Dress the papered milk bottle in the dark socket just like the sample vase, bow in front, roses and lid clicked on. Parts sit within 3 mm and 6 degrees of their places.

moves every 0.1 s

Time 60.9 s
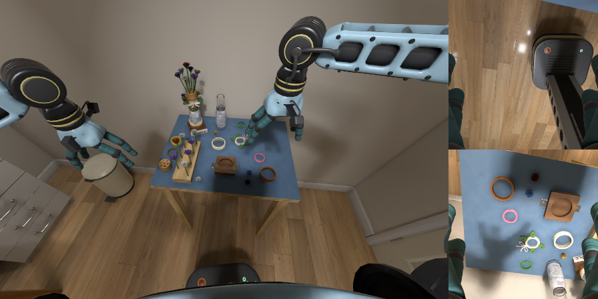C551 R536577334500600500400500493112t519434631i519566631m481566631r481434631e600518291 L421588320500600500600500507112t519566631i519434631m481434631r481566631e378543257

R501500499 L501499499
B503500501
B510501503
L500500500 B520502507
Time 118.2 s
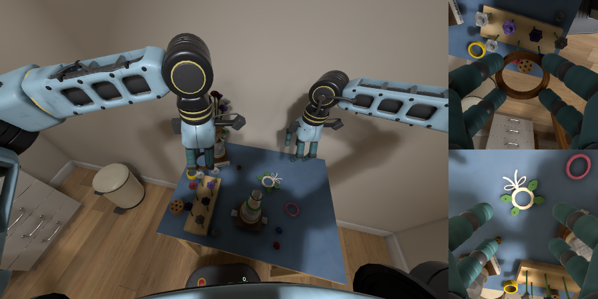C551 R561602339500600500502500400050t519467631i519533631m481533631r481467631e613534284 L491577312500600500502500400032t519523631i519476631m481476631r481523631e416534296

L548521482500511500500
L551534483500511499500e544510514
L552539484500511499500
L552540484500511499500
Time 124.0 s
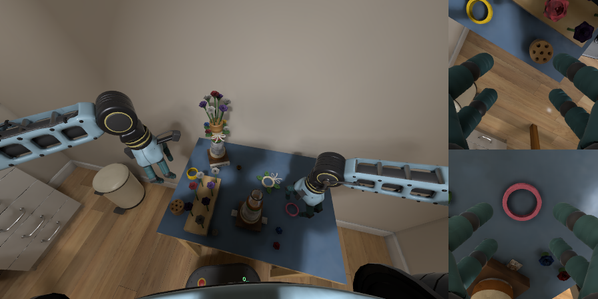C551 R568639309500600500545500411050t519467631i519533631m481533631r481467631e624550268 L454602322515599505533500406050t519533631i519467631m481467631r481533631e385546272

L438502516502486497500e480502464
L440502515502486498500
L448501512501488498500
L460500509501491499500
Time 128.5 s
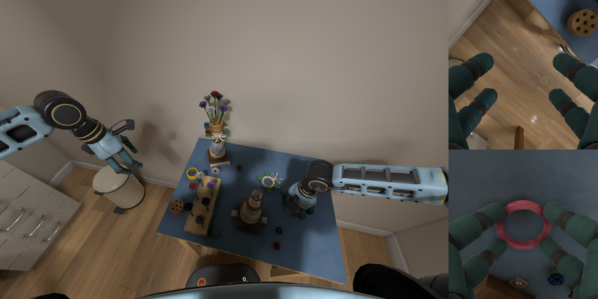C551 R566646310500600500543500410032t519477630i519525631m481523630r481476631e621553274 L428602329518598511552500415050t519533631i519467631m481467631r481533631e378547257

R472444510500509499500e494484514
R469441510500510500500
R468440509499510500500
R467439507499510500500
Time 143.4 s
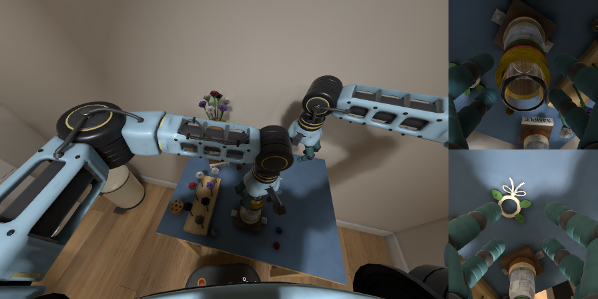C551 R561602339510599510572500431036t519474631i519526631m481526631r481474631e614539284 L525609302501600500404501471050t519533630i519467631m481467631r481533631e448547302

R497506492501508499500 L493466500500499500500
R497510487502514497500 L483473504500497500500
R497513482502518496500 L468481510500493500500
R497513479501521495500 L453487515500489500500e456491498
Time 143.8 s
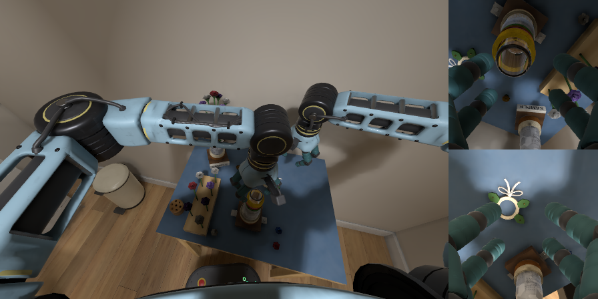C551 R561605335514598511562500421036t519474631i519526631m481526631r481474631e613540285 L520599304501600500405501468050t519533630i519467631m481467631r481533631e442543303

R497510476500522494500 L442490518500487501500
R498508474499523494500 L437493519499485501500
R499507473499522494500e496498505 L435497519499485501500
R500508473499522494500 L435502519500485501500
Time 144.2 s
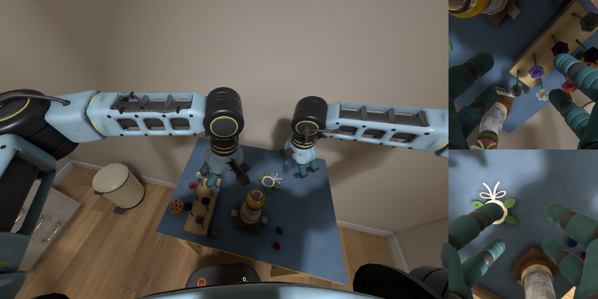C551 R561609326523597505538496408036t519474631i519526631m481526631r481474631e613540286 L499596311501600500412501452050t519533630i519467631m481467631r481533631e423541300

R500507474499522493500 L435507518500485501500
R500508474498523493500 L435511518500485501500
R500507474498523493500 L434512518500485501500
R500508474498523494500 L434511517500485501500
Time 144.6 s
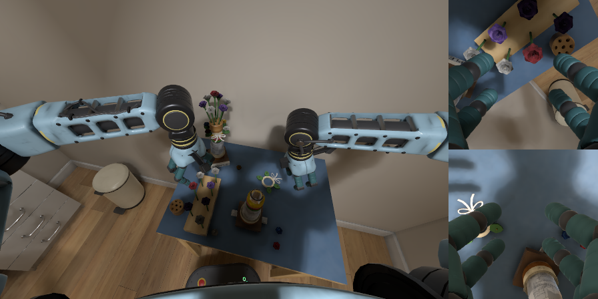C551 R561612317531595496510493401036t519474631i519526631m481526631r481474631e611541288 L477599318501600500422501437050t519533630i519467631m481467631r481533631e404543291

R500507474499523494500 L434509516500485501500e462503469
R500508473499522494500 L434507515500485501500e466501468
R500508474499522494500 L434505514500485501500e470501468
R500508474499522494500 L434502513500485501500e472502467
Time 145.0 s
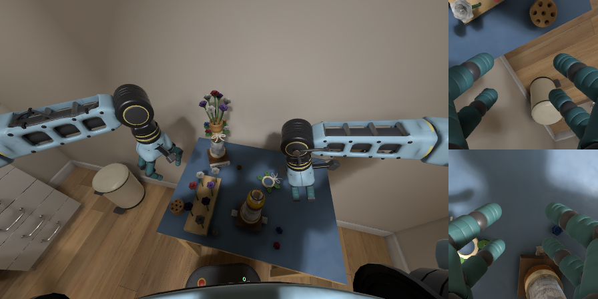C551 R561614308535593486482492402036t519474631i519526631m481526631r481474631e611542289 L454601324501600500435501424050t519533630i519467631m481467631r481533631e391544279

R501507474498523494500 L434500512500485501500e476501468
R501507474498523494500 L439500511500486501500
R501508474498523494500 L450500509500488501500
R501508474499522494500 L466500506500492501500
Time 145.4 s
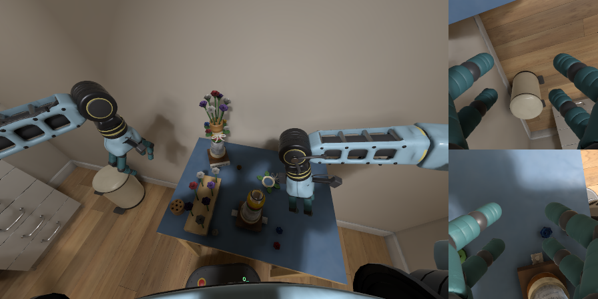C551 R562617299536590474455493411036t519474631i519526631m481526631r481474631e611544289 L432602328501600500449500414050t519533630i519467631m481467631r481533631e383545269

R502508474499522494500 L483500503
R502508474499523494500
R502508474499523494500e503504497
R501508475498523494500
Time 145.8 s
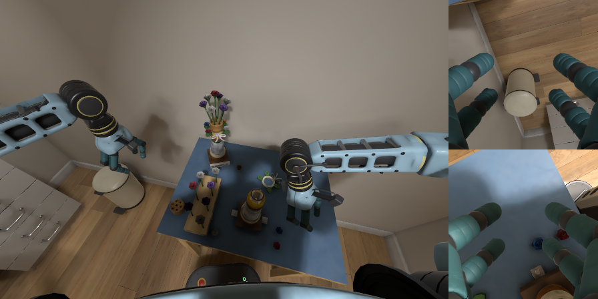C551 R562620290534587464432496427036t519474631i519526631m481526631r481474631e612547288 L427602329500600500452500412050t519533630i519467631m481467631r481533631e382545267

R498509477498522495500
R495510480497522495500
R491512483496523496500 L500499499
R486513487495523497500
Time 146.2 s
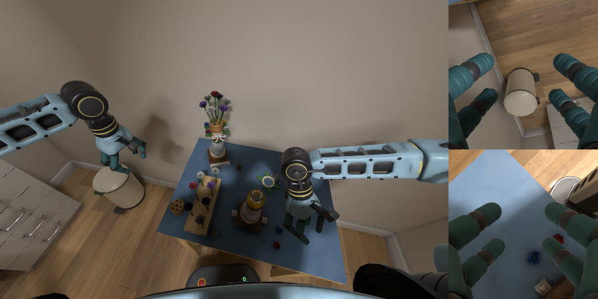C551 R560624282528583452414499449036t519474631i519526631m481526631r481474631e612549288 L428602329500600500452500412050t519533630i519467631m481467631r481533631e382545267

R483515490495523498500
R482515491495522499500
R481516491495522499500
R481515491495523499500
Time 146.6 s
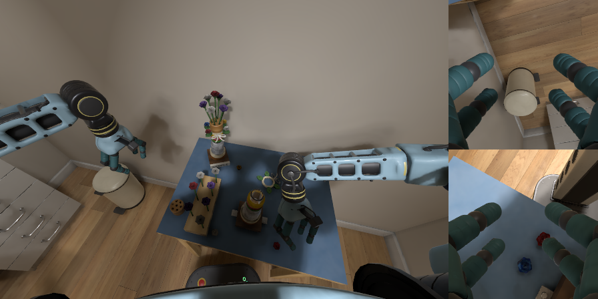C551 R554629278515579440403499474036t519474631i519526631m481526631r481474631e611553289 L427602329500600500452500412050t519533630i519467631m481467631r481533631e382545267

R481516492495523499500
R483514493496521499500
R486512493497517500500
R491507495498512500500
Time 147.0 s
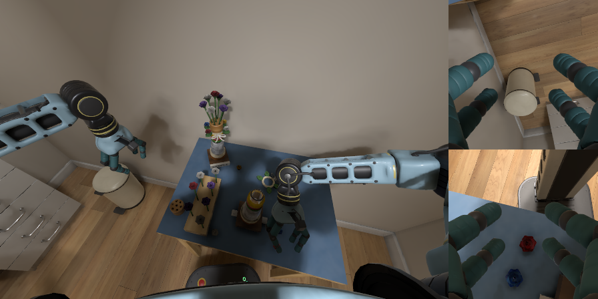C551 R547635276500575434400500500036t519474631i519526631m481526631r481474631e610557289 L427602329500600500452500412050t519533630i519467631m481467631r481533631e382545267

R495504497
hold
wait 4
R501500499
R502500499 L501499499
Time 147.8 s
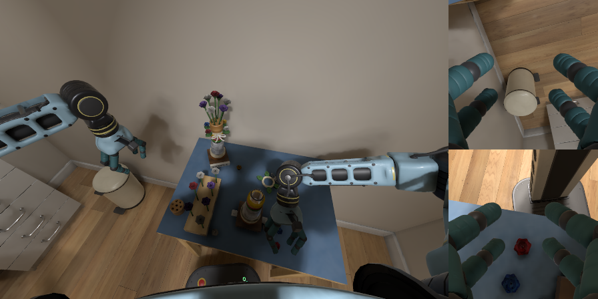C551 R546636275496574433400500505036t519474631i519526631m481526631r481474631e610558288 L427602329500600500452500412050t519533630i519467631m481467631r481533631e382545267

hold
hold
hold
R500511499
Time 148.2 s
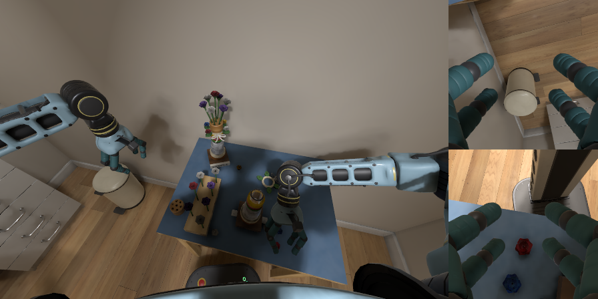C551 R546636275496574433400500505036t519474631i519526631m481526631r481474631e611558288 L428602329500600500452500412050t519533630i519467631m481467631r481533631e382545267

R500522499e492507507
R501530498
R501530499500501500500
R500524499
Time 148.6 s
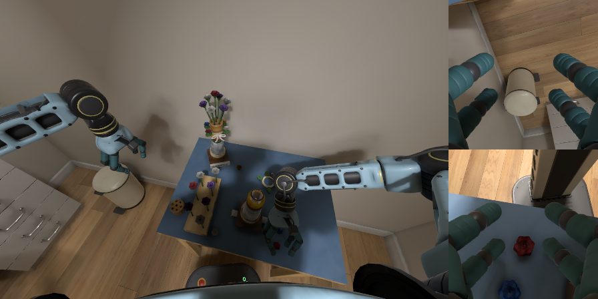C551 R546646275496574433400500506036t519474631i519526631m481526631r481474631e608561290 L428602329500600500452500412050t519533630i519467631m481467631r481533631e382545267

R500518499
R500510499
hold
hold
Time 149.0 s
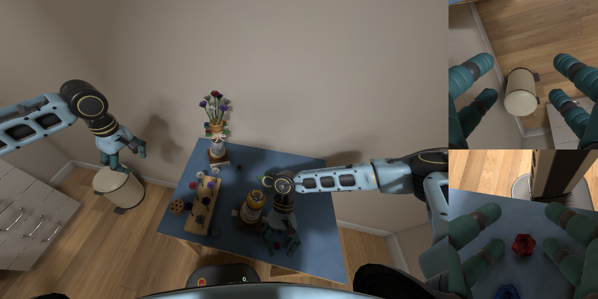C551 R546649275496574433400500506036t519474631i519526631m481526631r481474631e606563291 L428602329500600500452500412050t519533630i519467631m481467631r481533631e382545267

hold
Rm500492500r500507501
Rm500494501r500505502
Rm500494501r500506501
Rm500493500r500507500
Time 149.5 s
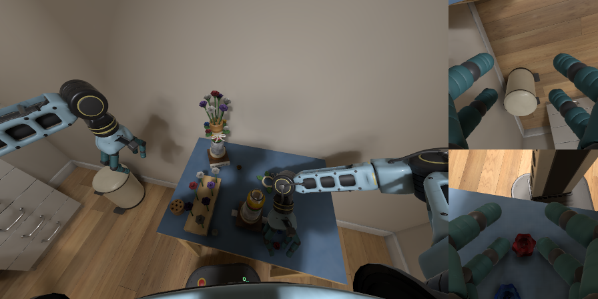C551 R546649275496574433400500506036t519474631i519526631m481520632r481480632e606563291 L428602329500600500452500412050t519533630i519467631m481467631r481533631e382545267

Rm500492499r500508499
Rm500491499r500509499
Rm500491499r500508499
Rr500509499
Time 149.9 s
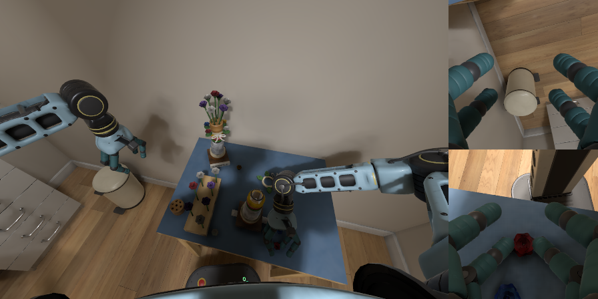C551 R546649275496574433400500506036t519474631i519526631m481516633r481483633e606563291 L428602329500600500452500412050t519533630i519467631m481467631r481533631e382545267

Rm500490498r500510498
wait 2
R501490500500499500500
R504480502500498500500
R512472509500495500500
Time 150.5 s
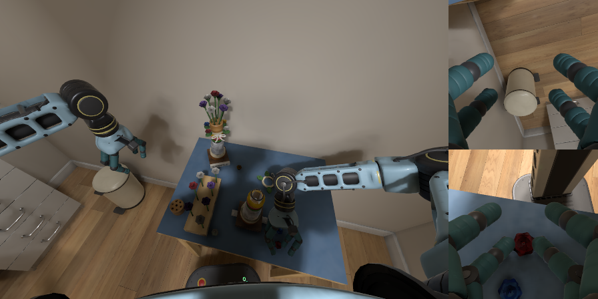C551 R547645276497574433400500504036t519474631i519526631m481516633r481484633e607562290 L428602329500600500452500412050t519533630i519467631m481467631r481533631e382545267

R520472518500491500500
R524475531500488500500
R522478541500486500500
R517482551500485499500
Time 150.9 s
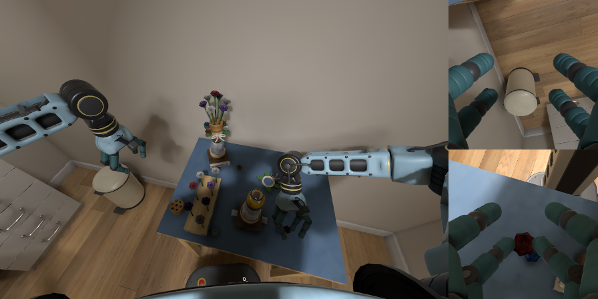C551 R555636288506575434400499490036t519474631i519526631m481516633r481484633e609557290 L428602329500600500452500412050t519533630i519467631m481467631r481533631e382545267

R513485557500484499500
R510488561500483499500 L500500499
R509490561500483500500e465495527
R507494558500484500500
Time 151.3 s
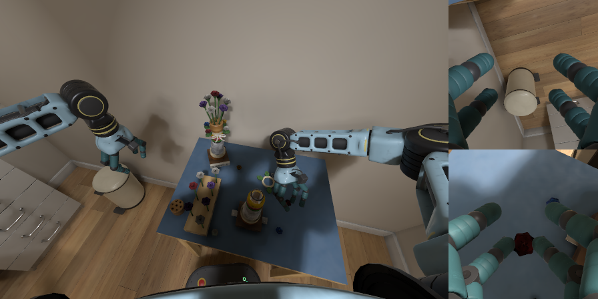C551 R559632309519574436404500471036t519474631i519526631m481516633r481484633e600555298 L428602329500600500452500412050t519533630i519467631m481467631r481533631e382545267

R506499554501484500500
R503513547501484500500
R500526540501485499500
R498532531501487499500
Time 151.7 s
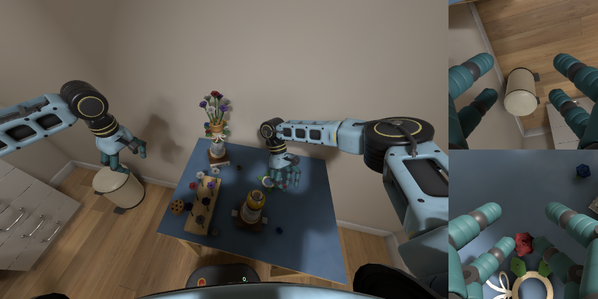C551 R560637326530574440411499454036t519474631i519526631m481516633r481484633e586558305 L428602329500600500452500412050t519533630i519467631m481467631r481533631e382545267

R497529523501489500500
R498519513
hold
hold
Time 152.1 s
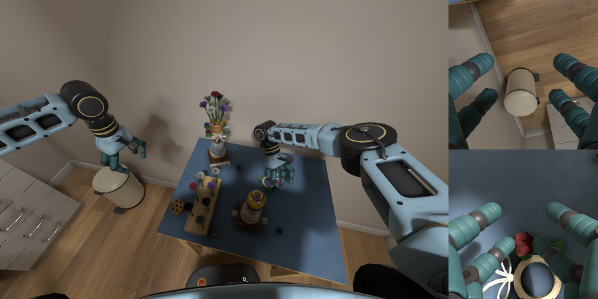C551 R560644330535574442415499448036t519474631i519526631m481516633r481484633e577563307 L428602329500600500452500412050t519533630i519467631m481467631r481533631e383545267

hold
hold
R500502501
R500505502
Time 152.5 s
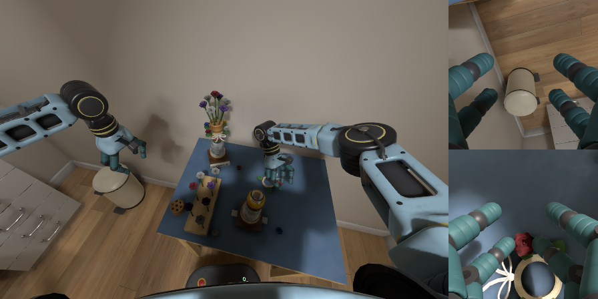C551 R560644331535574443415500448036t519474631i519526631m481516633r481484633e577563307 L428602329500600500452500412050t519533630i519467631m481467631r481533631e382545267

R500506501
R501506499
hold
hold
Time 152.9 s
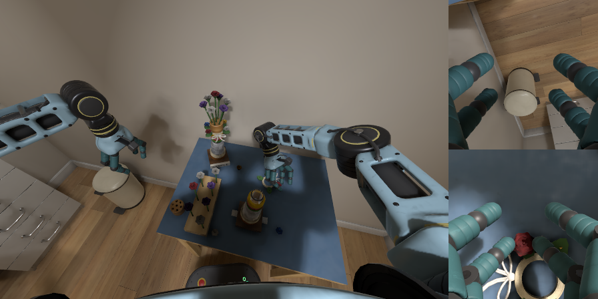C551 R560646331535574443415500448036t519474631i519526631m481516633r481484633e576565307 L428602329500600500452500412050t519533630i519467631m481467631r481533631e382545267

hold
R500500499m500493498r500507498
Rm500497499r500502499
Rt500499500i500501500m500501500r500499500
Rt500496500i500504500m500503500r500497500
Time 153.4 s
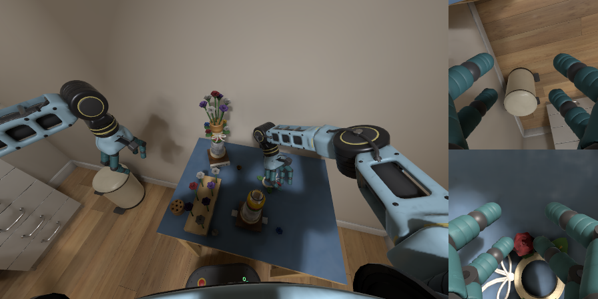C551 R560646331535574443415500448037t519473631i519527631m481518634r481482633e575565307 L428602329500600500452500412050t519533630i519467631m481467631r481533631e383545267

R501499499t500494500i500506500m500505500r500495500
Rt500496500i500504500m500515498r500486498
Rt500501500i500499500m500511498r500489498
Ri500498500m500507498r500493498
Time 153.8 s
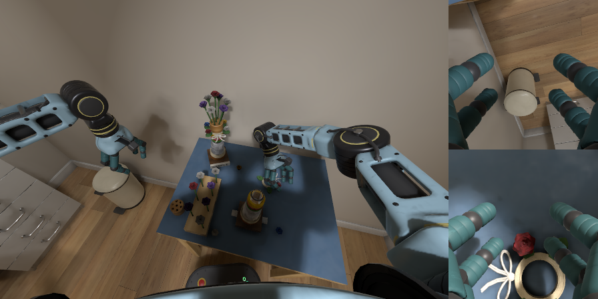C551 R560646331535574443415500448044t519470631i519530631m481529632r481472632e575565307 L428602329500600500452500412050t519533630i519467631m481467631r481533631e382545267

Rm500501499r500498499
Rm500499499
Rr500501500
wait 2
R500490498t500502500i500496499m500496499r500504499
R500481496t500506499i500490498m500491498r500509498
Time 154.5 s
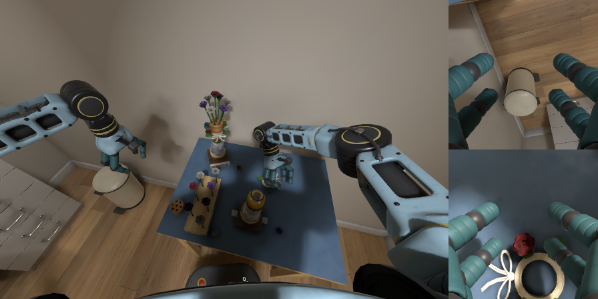C551 R560644331535574443415500448039t519472631i519527631m481527631r481473631e576564307 L428602329500600500452500412050t519533630i519467631m481467631r481533631e383545267

R500478489501502500500t500502500i500496500m500497500r500504500
R500482479502504501500t500499501i500502501m500502501r500498501
R500487464503508501500t500497501i500505501
R499489453504510502500
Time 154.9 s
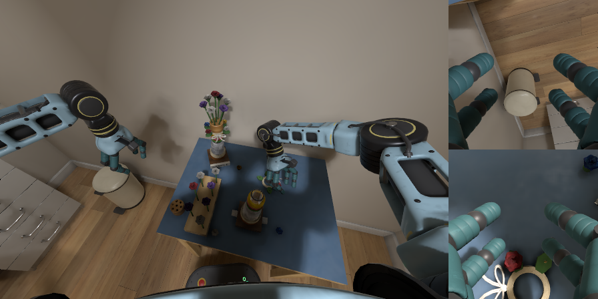C551 R559639323531577444412501453038t519473631i519526631m481526631r481474631e585559305 L428602329500600500452500412050t519533630i519467631m481467631r481533631e383545267

R498490444505512502500r500498500
R497491441505513503500
R495494439505513503500
R494497440504513503500
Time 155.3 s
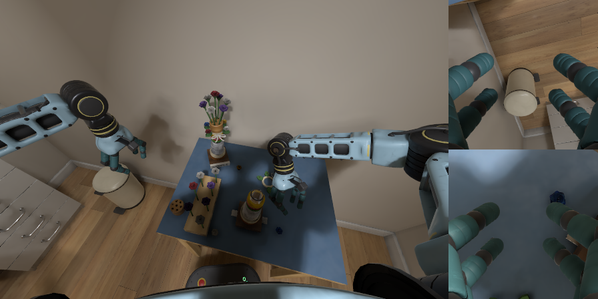C551 R557636303520582446406501466039t519472631i519527631m481527631r481473631e601555297 L428602329500600500452500412050t519533630i519467631m481467631r481533631e382545267

R493499446504512502500
R492500455503510501500e518498484
R489501467503508501500e509497492
R486501478502506501500e502501498
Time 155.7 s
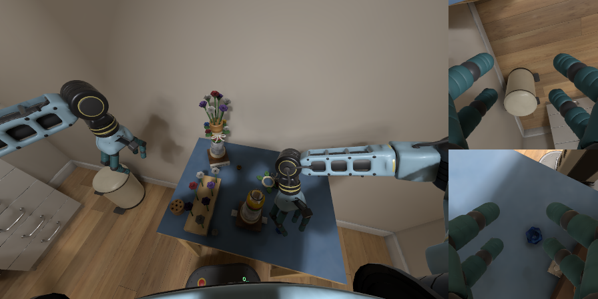C551 R554636288513585448403501477039t519472631i519527631m481527631r481473631e609554291 L428602329500600500452500412050t519533630i519467631m481467631r481533631e382545267

R489500488501504501500e498502501
hold
hold
R500500499
hold
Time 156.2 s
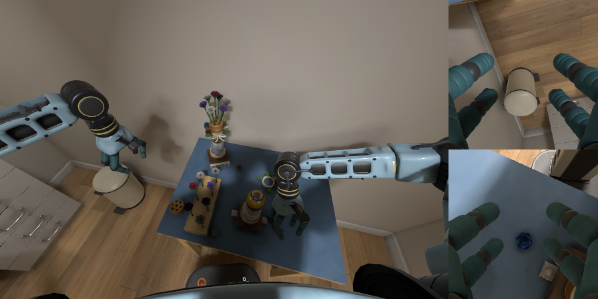C551 R551636286511585448402500479039t519472631i519527631m481527631r481473631e609554291 L428602329500600500452500412050t519533630i519467631m481467631r481533631e382545267

R500502499t500502500i500498500m500498500r500502500
R500511499i500499500m500499500
R500522500i500499500r500501500
R501529500
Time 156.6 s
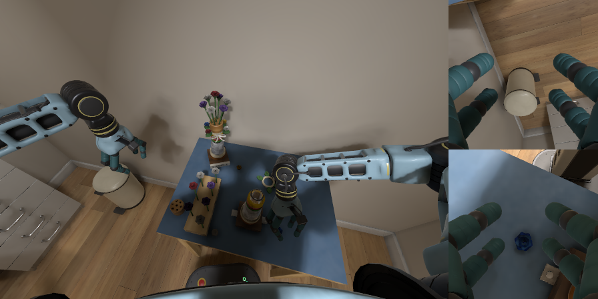C551 R551641287511585448402500479036t519474631i519527631m481526631r481474631e608556292 L428602329500600500452500412050t519533630i519467631m481467631r481533631e382545267

R501530500
R501525499
R500518499
hold
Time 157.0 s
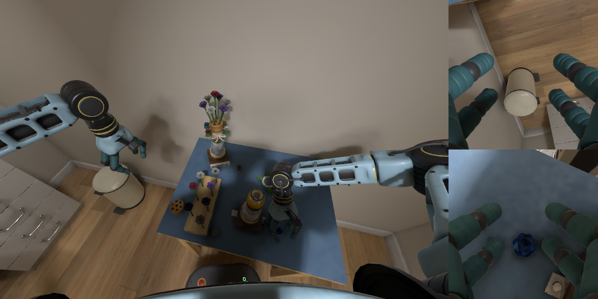C551 R551650286511585448402500479036t519474631i519527631m481526631r481474631e605560293 L428602329500600500452500412050t519533630i519467631m481467631r481533631e382545267

R500504499
hold
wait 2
Rm500492500r500508500
Rm500493501r500507501
